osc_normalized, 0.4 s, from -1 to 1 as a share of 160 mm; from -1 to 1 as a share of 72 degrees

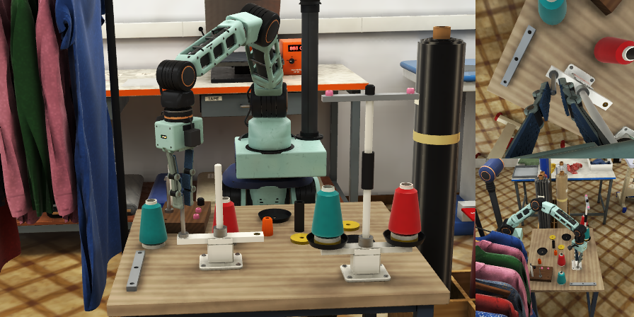R 579 -235 164, 1 1 -100, -74 67 0, 19. Base. Camera 2078 -131 656, -97 2 -26, 2 100 -2

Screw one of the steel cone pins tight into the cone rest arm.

[0.002, 0.000, 0.003, -0.003, -0.006, 0.629, 0.73, 0.000, 0.000, 0.000]
